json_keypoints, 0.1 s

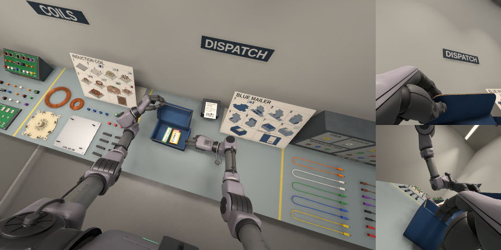R 420 51 919, 3 62 -78, 2 78 62, 73, tips 15 3 125, 24 91 126, 5 91 125, -11 40 66, -27 38 60. L 560 264 1081, 44 -80 -41, -66 2 -75, 0, tips 20 -48 123, 22 -61 127, 5 -57 127, -12 -43 55, -28 -40 51. Base. Camera 214 16 1786, 35 10 -93, 28 -96 0
{"right": {"points": [416.7, -24.2, 1013.1, 419.3, 14.3, 890.3, 420.8, 86.9, 948.4], "thumb": [15.0, 2.7, 124.8], "index": [24.5, 90.5, 125.8], "middle": [5.0, 90.8, 125.0], "ring": [-11.3, 39.8, 66.4], "little": [-27.0, 37.5, 59.8]}, "left": {"points": [507.8, 360.1, 1129.7, 553.6, 264.0, 1073.3, 566.8, 263.5, 1088.3], "thumb": [19.6, -48.3, 122.9], "index": [21.6, -60.6, 126.5], "middle": [5.0, -57.2, 127.2], "ring": [-11.8, -43.1, 55.3], "little": [-27.7, -40.2, 51.2]}, "base": [0.0, 0.0, 0.000]}

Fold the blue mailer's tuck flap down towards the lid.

{"right": {"points": [413.8, -23.4, 1003.6, 415.1, 15.2, 883.5, 417.8, 78.5, 929.3], "thumb": [15.0, 2.7, 124.1], "index": [24.4, 89.0, 126.1], "middle": [5.0, 64.0, 122.0], "ring": [-11.3, 40.3, 66.4], "little": [-27.0, 37.5, 60.0]}, "left": {"points": [504.3, 359.6, 1128.4, 548.0, 263.6, 1070.2, 561.7, 263.1, 1084.8], "thumb": [19.1, -58.3, 118.3], "index": [21.1, -51.6, 124.0], "middle": [5.0, -47.2, 122.7], "ring": [-11.7, -43.1, 55.2], "little": [-27.4, -39.5, 50.7]}}
